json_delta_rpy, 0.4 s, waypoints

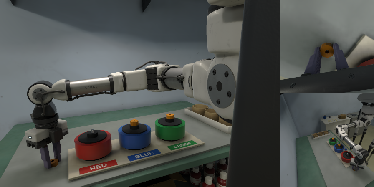R 672 293 824, 1 0 -100, 62 -79 0, 27. Base. Camera 87 255 1140, 88 -42 -21, -44 -90 -4

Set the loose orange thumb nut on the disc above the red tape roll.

{"arm": {"position": {"x": 0.6, "y": -0.8, "z": 19.0}, "rotation": {"roll": 0.0, "pitch": 0.0, "yaw": 0.5}, "grip": 0.00}, "base": {"forward": 0.0, "left": -0.1, "turn_left": 0.0}}
